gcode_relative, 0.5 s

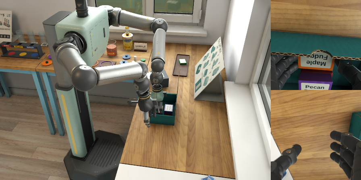R 502 -248 955, 15 3 -99, -14 99 1, 54, tips 0 -36 145, 23 34 147, 0 35 147, -23 35 147. L 489 -9 828, 6 1 -100, -15 99 0, 65, tips 0 43 145, 23 -40 147, 0 -40 147, -23 -40 147. Base. Camera 795 -1232 1913, -28 75 -60, 95 32 -3

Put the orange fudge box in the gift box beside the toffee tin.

T2 G91 G1 X0.3 Y1.5 Z-0.1 A0.0 B0.0 C0.0 S66.3
T2 M100 (thumb) 0.0 7.6 1.1
T2 M100 (index) 0.0 -4.2 0.0
T2 M100 (middle) 0.0 -5.6 0.2
T2 M100 (ring) 0.0 -5.8 0.2
